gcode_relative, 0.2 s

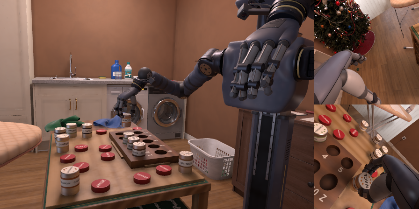R 366 -481 108, 0 0 -100, 99 -13 0, 36, tips 15 21 124, 24 72 125, 7 72 125, -10 40 61, -21 40 55. L 545 225 302, 0 0 -100, -100 0 0, 96, tips 15 12 123, 21 -106 124, 4 -106 125, -13 -107 122, -28 -104 102. Base. Camera 956 428 334, -64 -75 -16, -76 65 4

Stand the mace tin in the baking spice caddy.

T1 G91 G1 X4.2 Y38.7 Z7.0 A-0.1 B0.0 C5.0 S21.3
T1 M100 (ring) 0.0 -0.1 -1.3
T1 M100 (little) -0.5 -0.5 -0.9
